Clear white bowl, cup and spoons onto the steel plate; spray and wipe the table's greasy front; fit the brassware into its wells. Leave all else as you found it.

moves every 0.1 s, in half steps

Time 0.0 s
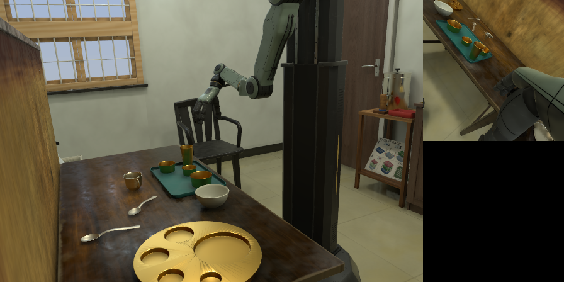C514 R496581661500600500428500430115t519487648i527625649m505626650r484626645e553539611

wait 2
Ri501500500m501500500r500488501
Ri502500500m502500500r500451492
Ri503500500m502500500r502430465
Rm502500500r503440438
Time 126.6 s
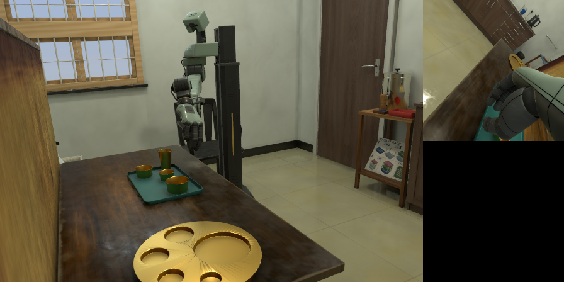C514 R478589566484598493542500409024t520535648i531577650m508578650r487548579e472564675

hold
hold
B501500501
B509500508
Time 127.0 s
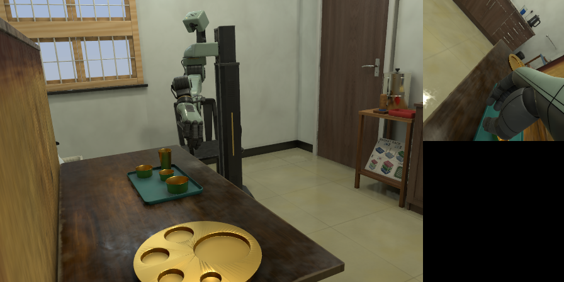C514 R478588566484598493542500409024t520535648i531577650m508578650r487548579e472563675

B522500521
R497500499 B534501532
R497502499 B540501538
B538501536
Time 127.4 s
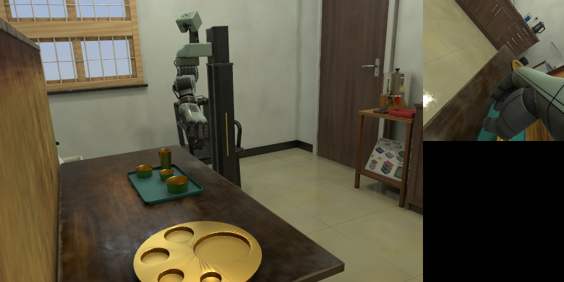C514 R483588563485598491549500413024t520535648i531577650m508578650r487548579e468563671

B529501528
B515500515
R501498502
hold
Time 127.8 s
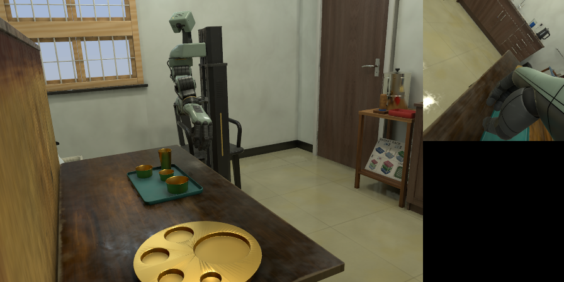C514 R487588561485598491554500416024t520535648i531577650m508578650r487548579e466563668

hold
hold
hold
hold
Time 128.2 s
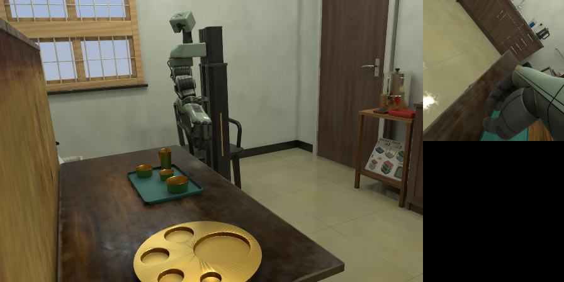C514 R487588561485598491554500416024t520535648i531577650m508578650r487548579e465564668

hold
E490507
E470520
E453531
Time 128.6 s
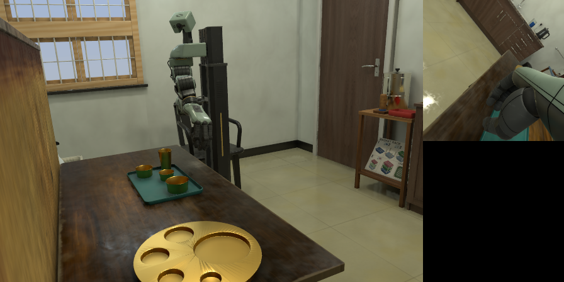C514 R487588561485598491554500416024t520535648i531577650m508578650r487548579e465564668

E453531
E469521
hold
hold
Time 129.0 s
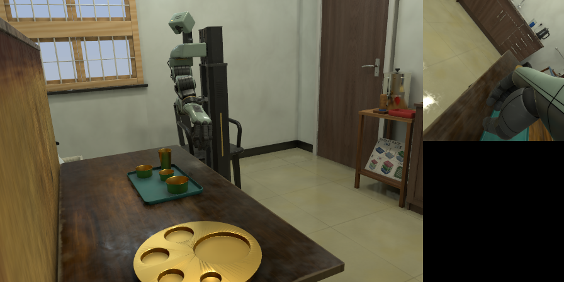C514 R487588561485598491554500416024t520535648i531577650m508578650r487548579e465564668

hold
hold
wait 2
R500484500t500497501i500503500m500503500
R496470501t500494501i500507500m500506500
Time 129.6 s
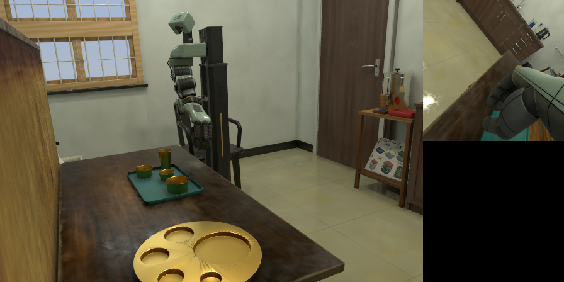C514 R487587561485598491554500416025t520534649i531578650m508578650r487548579e465563668

R480466507498502501500t500491500i500510500m500509499
R461474512496504505500t500489500i500511500m500511500
R436490516495508506500t500489500i500511500m500511500
R419506522494510509500t500489500i500511500m500511500
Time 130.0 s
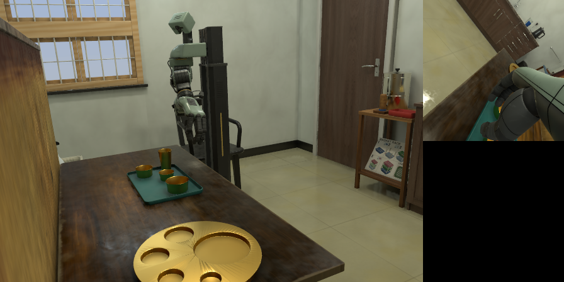C514 R478581563482598488551499414049t520522649i531591650m508591650r487548579e462566669

R404514525493510510500t500489500i500511500m500511500
R401514528493510510500t500488500i500511500m500511500
R400514531494512512500t500488500i500511500m500511500
R401514532494512512500t500489500i500510500m500511500
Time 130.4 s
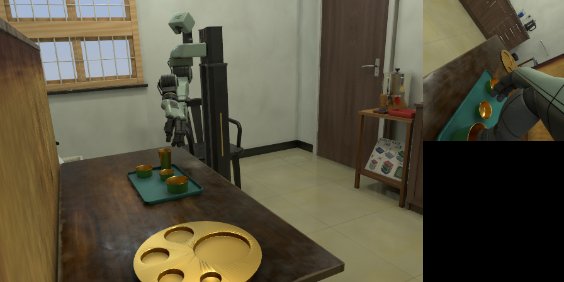C514 R456584569473595484544497410077t519508649i531605650m508604650r487548579e454578674

R403516534494512512500
R402516537494514515500
R402516539494514515500
R406514541495512514500
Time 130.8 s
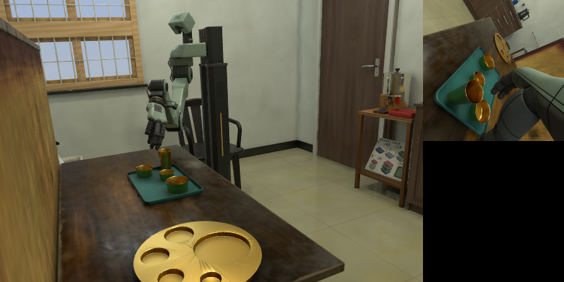C514 R434587577463591482535496406091t519501649i531611650m508612650r487548579e446588681

R407514543496512515500
R407516546496514515500
R408518547496514515500
R408516547496512515500
